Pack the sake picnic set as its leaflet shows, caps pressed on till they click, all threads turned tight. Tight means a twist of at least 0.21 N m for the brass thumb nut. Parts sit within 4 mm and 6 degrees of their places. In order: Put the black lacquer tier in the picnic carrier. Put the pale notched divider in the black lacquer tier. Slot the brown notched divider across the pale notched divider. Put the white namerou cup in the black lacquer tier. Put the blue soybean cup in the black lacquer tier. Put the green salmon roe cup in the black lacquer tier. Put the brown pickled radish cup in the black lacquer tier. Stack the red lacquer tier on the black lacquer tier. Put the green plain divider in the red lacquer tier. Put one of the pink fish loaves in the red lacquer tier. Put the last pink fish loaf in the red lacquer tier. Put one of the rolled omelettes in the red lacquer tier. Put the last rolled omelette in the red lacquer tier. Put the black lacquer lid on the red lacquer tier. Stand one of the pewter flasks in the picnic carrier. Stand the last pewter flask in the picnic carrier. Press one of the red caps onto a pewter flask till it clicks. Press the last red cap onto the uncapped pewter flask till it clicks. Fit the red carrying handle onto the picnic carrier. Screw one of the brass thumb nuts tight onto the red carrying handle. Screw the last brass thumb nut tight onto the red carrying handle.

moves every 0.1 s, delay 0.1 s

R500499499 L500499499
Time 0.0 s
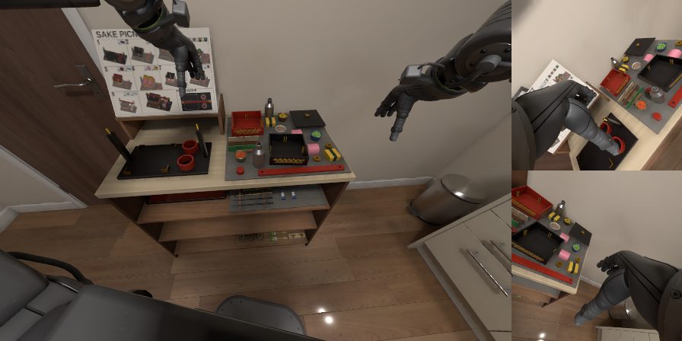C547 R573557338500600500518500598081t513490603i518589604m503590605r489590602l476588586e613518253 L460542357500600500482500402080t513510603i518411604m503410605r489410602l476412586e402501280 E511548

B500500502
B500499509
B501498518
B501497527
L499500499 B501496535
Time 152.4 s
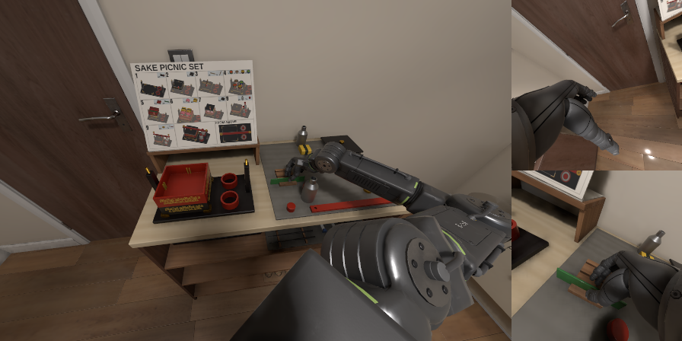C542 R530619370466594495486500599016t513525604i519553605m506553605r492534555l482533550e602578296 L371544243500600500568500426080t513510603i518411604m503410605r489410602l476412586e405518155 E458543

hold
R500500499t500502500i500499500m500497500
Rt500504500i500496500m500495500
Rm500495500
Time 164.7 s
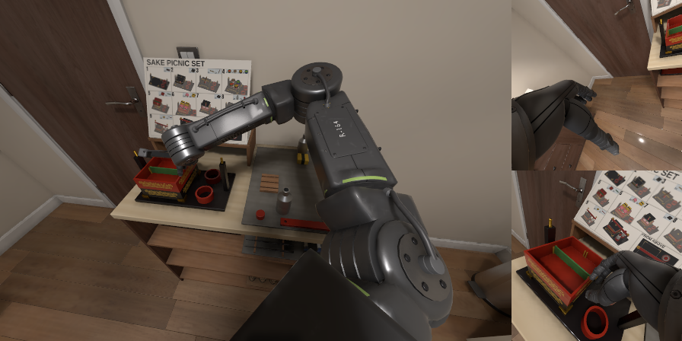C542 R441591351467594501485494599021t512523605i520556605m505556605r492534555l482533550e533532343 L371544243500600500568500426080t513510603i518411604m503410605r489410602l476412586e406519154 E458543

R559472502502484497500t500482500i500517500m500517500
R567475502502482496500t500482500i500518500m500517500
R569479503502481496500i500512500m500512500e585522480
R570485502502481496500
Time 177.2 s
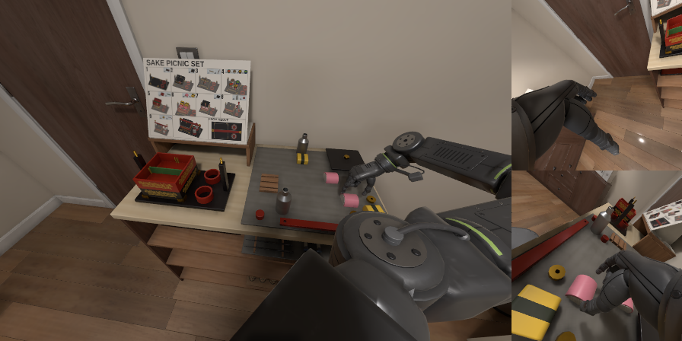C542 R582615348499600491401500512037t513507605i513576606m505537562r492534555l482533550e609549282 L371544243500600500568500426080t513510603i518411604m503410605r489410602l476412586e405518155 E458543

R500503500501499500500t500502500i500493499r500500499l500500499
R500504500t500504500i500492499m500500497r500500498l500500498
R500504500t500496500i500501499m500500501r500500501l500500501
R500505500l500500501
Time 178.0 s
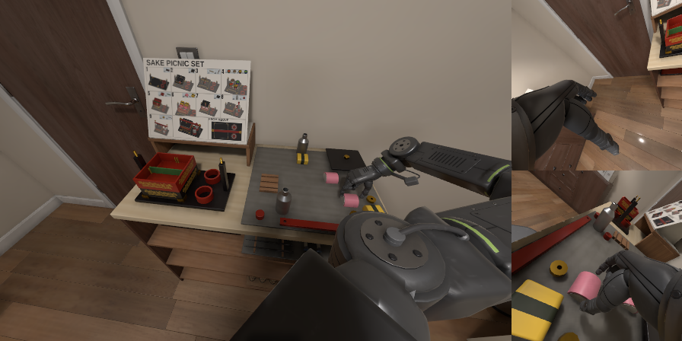C542 R582619348499600492401500511036t513506605i513573605m505537562r492534556l482533550e609551283 L371544243500600500568500426080t513510603i518411604m503410605r489410602l476412586e405518155 E458543

hold
Rt500502500i500496500
Rt500504500i500494500
Rt500504500
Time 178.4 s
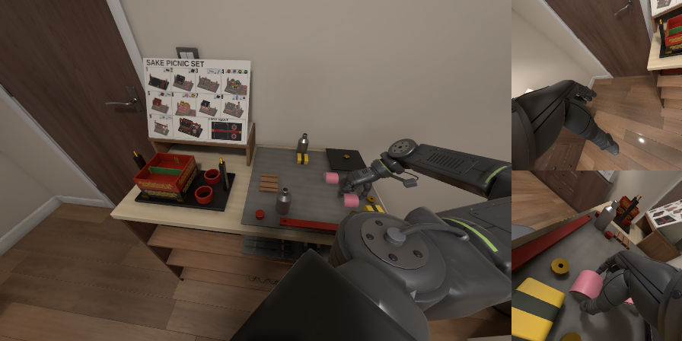C542 R582620348499600492401500511035t513506605i513571605m505537562r492534556l482533550e609551283 L371544243500600500568500426080t513510603i518411604m503410605r489410602l476412586e405518155 E458543

Rt500504500i500495500
Rt500503500i500495500
Rt500499500i499500500
Rt500504500i500497500m500500499r500500499
Rt501509499i501492499m500500497r500500497l500500498
R498498500l501500498
R491488502t500510499i501490499m500500497
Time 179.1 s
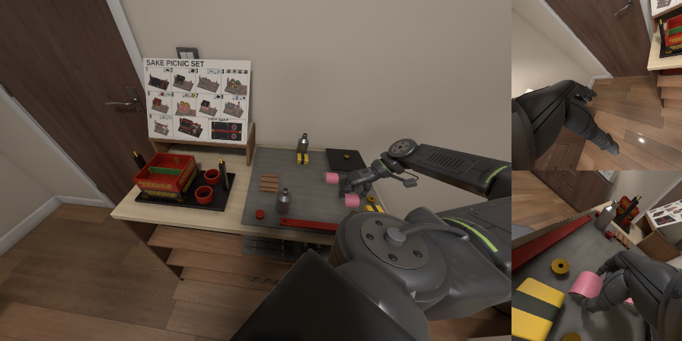C542 R582620348499600492401500511029t513510605i513566605m505537561r492534555l482533549e609551283 L371544243500600500568500426080t513510603i518411604m503410605r489410602l476412586e405518155 E458543

R481478504500501500500i501490499m500500497r500500498l501501498
R465471507500506500500t500509499r500500498
R452469511500511500500m500500497r500500498l500500498
R442470512500514500500t501510499r500500498l500500498
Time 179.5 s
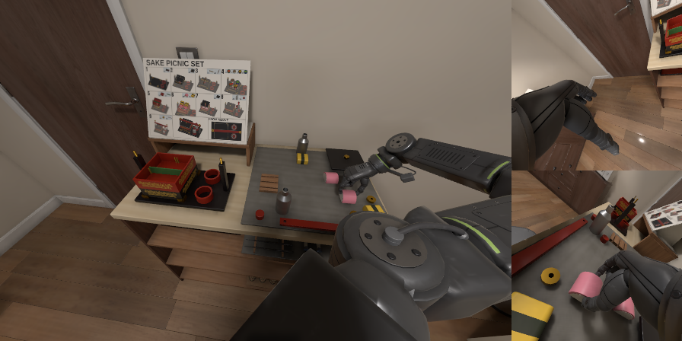C542 R576615349499600492401500513026t513511604i513564605m505537557r492534552l483534547e609549283 L371543243500600500568500426080t513510603i518411604m503410605r489410602l476412586e405518155 E458543

R439472513500514501500
R437473513500514501500m500500498r500500498l500500498
R437473513500513501500
R437473512500513501500
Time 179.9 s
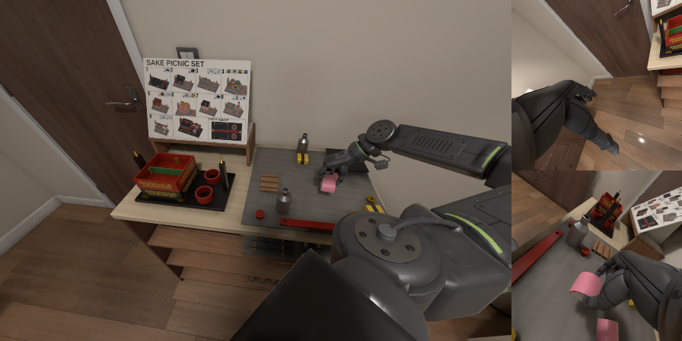C542 R557605354498600492404501529024t513513604i513563605m505537555r492534550l482534545e608544287 L371544243500600500568500426080t513510603i518411604m503410605r489410602l476412586e405518155 E458543

R437474511500513501500t500507499m500501498r500501499l500501499
R436474511500513501500
R436474511500513501500
R436473510501513502500t500509499i500490499r499501499l500501499
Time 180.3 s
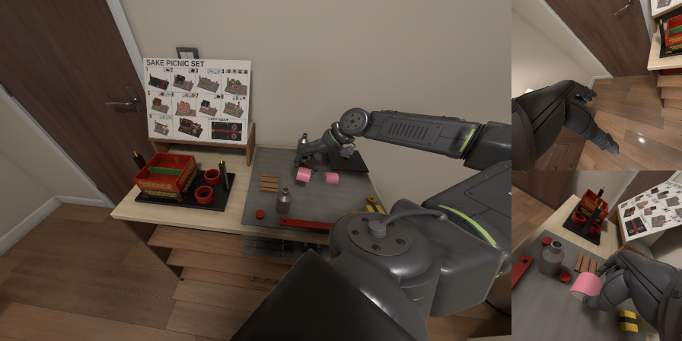C542 R533595358497600492410501544024t513514604i513563605m505538553r492535548l482534543e603540300 L371544243500600500568500426080t513510603i518411604m503410605r489410602l476412586e405518155 E458543

R437473509501514502500
R437473508501514501500
R436473507501515501500
R436473506501515501500
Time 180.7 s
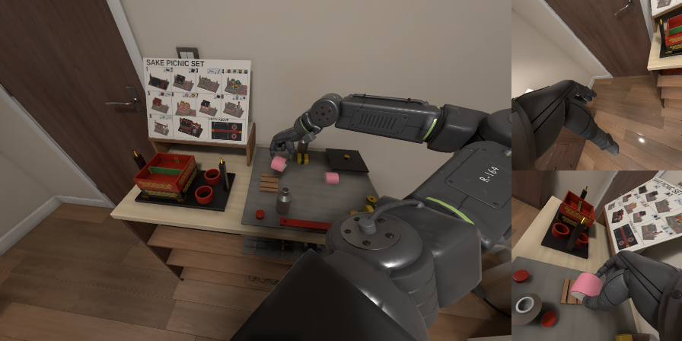C542 R512587362496600492418501558023t512514604i512562606m505538552r491535547l482535543e595544315 L371544243500600500568500426080t513510603i518411604m503410605r489410602l476412586e405518155 E458543

R438474505501516501500
R444477504500515501500
R450480502500514501500e445531544
R454482500500513501500e452504534
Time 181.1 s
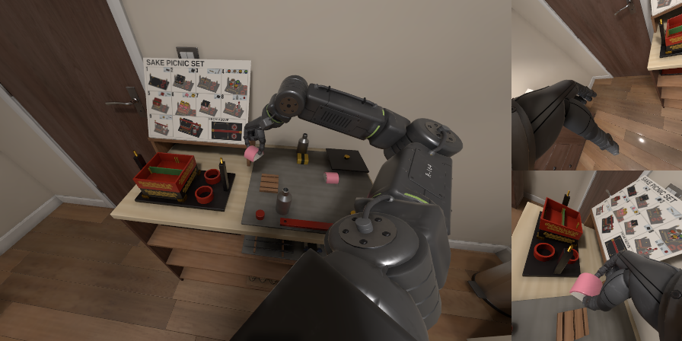C542 R493579363495600493428501570023t512514604i512561606m505538552r491535547l482535543e582556330 L371544243500600500568500426080t513510603i518411604m503410605r489410602l476412586e405518155 E458543

R452483498501514500500e456476526 Le500499501
R450484497501515500500e455461522
R446486496501517500500e451451518
R441488496501519500500e442447514
